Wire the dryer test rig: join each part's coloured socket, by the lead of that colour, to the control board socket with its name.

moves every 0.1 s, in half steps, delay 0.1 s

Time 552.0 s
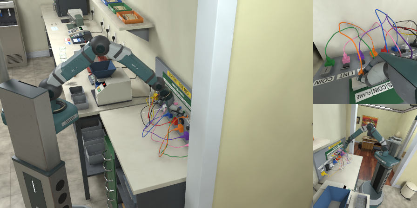C530 R537735636586542470479582554000t521537624i516558626m506543558e432634630

R528504488498502500500
R535502491498500500500
R541502492496500501500
R545500491498500500500
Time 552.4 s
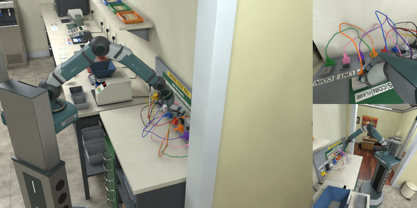C530 R537735636585543470476582552000t522537624i516558626m506543558e432635630

R547500491
R543506490500504498500
hold
hold
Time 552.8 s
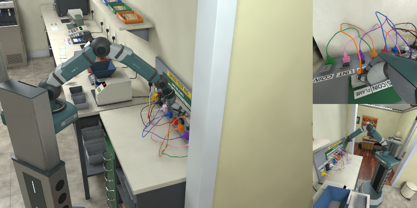C530 R539734637585545471474582551000t524539624i516559627m506543558e433636630

R526512484503506491500
R517514481504508489500
R515514478503508491500
R517514477
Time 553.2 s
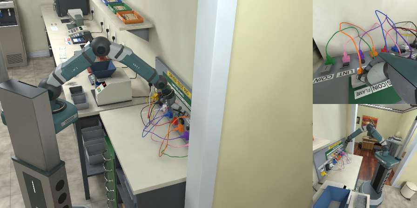C530 R538734637585543470477582553000t524539624i515559627m506543558e432635630

R519512477
R523512478498502498500
R527510480496500501500
R532508481496500501500
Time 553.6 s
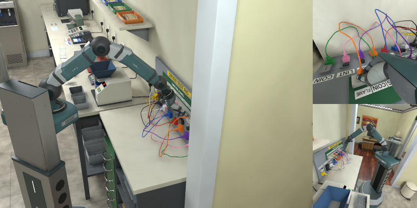C530 R538734637585543470476582552000t524539624i515559627m506543558e433635630

R536508483498500500500
R538506482498502498500
R538506482
R538508482499502496500
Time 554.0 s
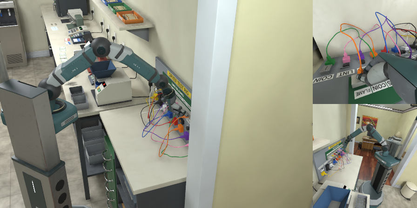C530 R539734637584546471473582551000t524539624i515559627m506543558e433636630

hold
hold
R528508484
R518508483
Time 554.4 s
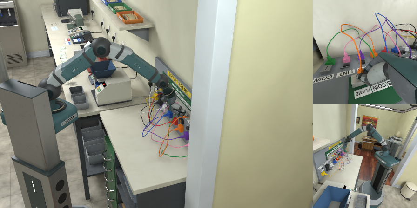C530 R539734637584546471472582550000t524540623i515560627m506543559e433636630

R512508484
R506508485
hold
hold
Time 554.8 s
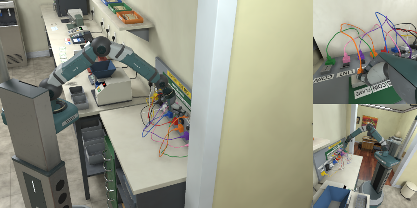C530 R538734637584545471474582551000t524540624i515560627m507543559e432635630

R504508489t497523489i506471486m500501502
R503506491499500496500t499508497i502489497m500500501
R494508489t500499500i500501500m500500501
R486508486499502494500t500497500i500503500m500500501
R477510483501504494500t500496500i500505500
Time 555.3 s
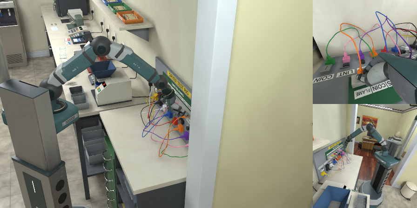C530 R538734637585544471475582551000t524538624i515561627m507542558e432634630

R475508483501504494500t496492500i500506499m500500507
R478506485501504494500t493493500i500503499m500500511
R484504490501502496500t493496500i500500499m500500509
R489504494502502498500t495499500m499501509
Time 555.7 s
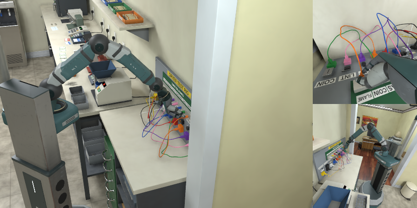C530 R533735634586541470479583553009t521530624i515566626m507542565e430631629

Rm499502506
Ri500499500m499502507
Rm500502505
Rm500502504
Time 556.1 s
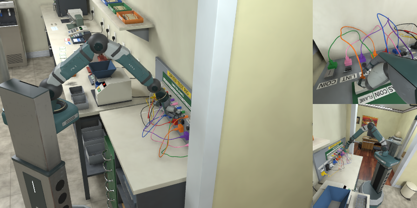C530 R532736633586540469481582553010t516529624i515565626m506543575e429630629

hold
Rm500501501
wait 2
R498502502
R499504504m500500499
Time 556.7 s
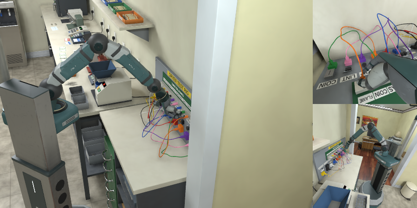C530 R532736633586540469481582553011t516529624i515565626m506545577e429631629

R499504504
R500502502m500500499
Rt499500500m500500499
Rm499500499
Rt499504500i500494500m500500499
hold
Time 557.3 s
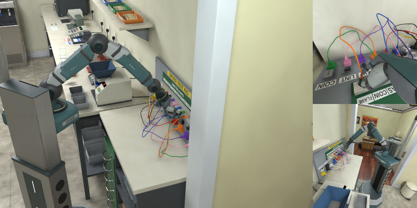C530 R532736634586540469481582553010t515529624i516564626m506544575e429631629

Ri500494500
Rt500504500
Rt501503499i501495498
Rt502514496i503485494m500500498
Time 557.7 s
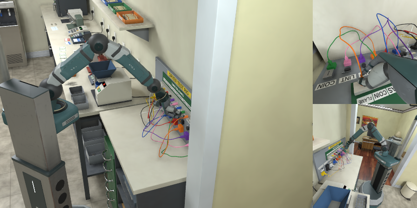C530 R532736634586540469481582553003t515534624i516558626m506544574e429631629

Rt500501500i500501500m500499500
Rt500504499i500496499
Rt501514495i502486494m500500498
R504498499t502523490i504477489m500500497
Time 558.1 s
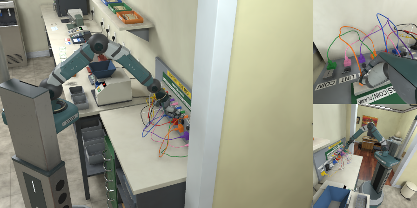C530 R532737634586540469481582553000t516537624i516555625m506543574e429631629

R506496497t502519492i504481491m500500497
R508496497t501516494i503483493m500500497
R508496499t501515495i503485494m500500497
R512496500t501513496i502487495m500500497
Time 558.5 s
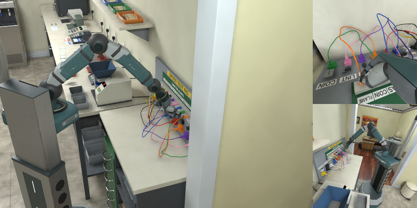C530 R532736634586540469481582553000t516538623i517554624m506544570e429631629

R515494504t500510497i501490496m500500497
R519494505t499506498i500493498m500500497
R523496507500498498500t499504499i501495499m500500497
R525494506t498502499i500497499
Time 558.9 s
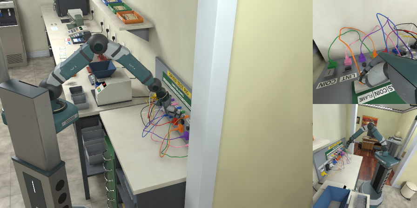C530 R533735634586541469480582553000t517537624i517553625m506544566e430631629

R525496506i500498500m500501499
R529494506t498502500i500499500m500500501
R533494505t498501500i500500501m500500503
R535494505m500500504
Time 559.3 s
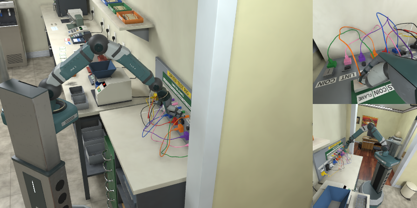C530 R534735634586541469479582553000t518537624i517553625m506544565e430632629

R535494505i499501500m500500504
R535494505m500500503
Rm500500503
hold
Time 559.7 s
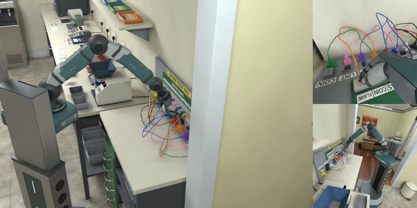C530 R534735634586541469479582553000t518537624i517554625m506543569e431632629

hold
R522496501m500501502
R512498498t497499500
R506500497
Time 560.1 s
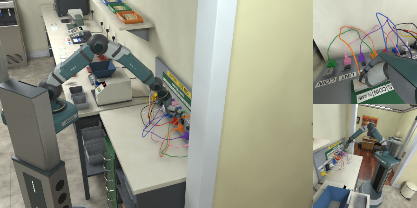C530 R534735634586541469480582553000t518537624i517555625m506543571e430631629

R502502498
R500502498
hold
hold
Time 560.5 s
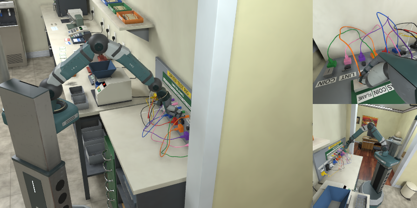C530 R533735634587540470481583553000t516537624i516555625m506543571e429631629

hold
R500500500t499498500i500501500m500500502
R498504498500500500500t499495501i499506501
R495506497t499493501i499508500m500500502
R495506497i499508500m500501502
R495502497m500501502
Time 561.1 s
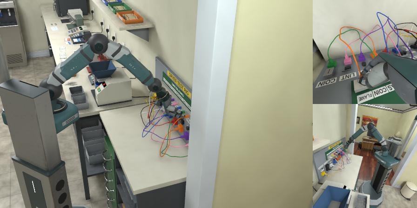C530 R533736634586540469481582553005t515532624i515561625m506543572e429631629

Ri500502500m500501503
hold
Rm499501502
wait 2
R486490502t500490500i500510500m500501500
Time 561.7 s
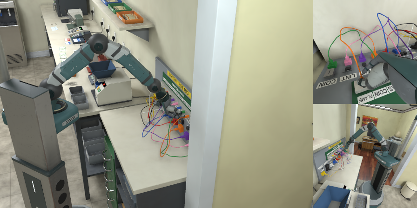C530 R532736634586540469481583553010t515529625i516564625m506544575e429631629

R472478504
R451464509m500500499
R434458516504500499500
R421462526506502501500
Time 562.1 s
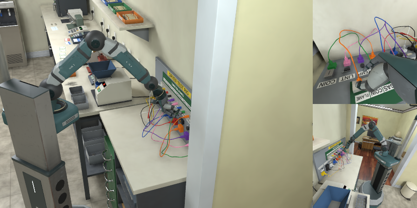C530 R527732635587540470481582553023t515521625i516573625m506544575e424626629

R413470537510506502500
R409472542513508504500
R409474542513506504500
R419478538512504502500
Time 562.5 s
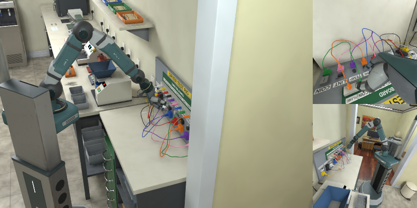C530 R506724643585544470482577561024t515520625i516574625m506544575e407613630

R432482532510504502500
R451486524507504503500
R470492515505502503500
R483496511
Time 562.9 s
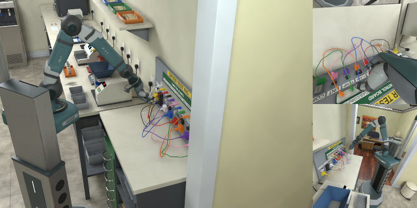C530 R494721648584546471482573566024t515520625i516574625m506544575e399609630

R493498505
R498498502
hold
hold
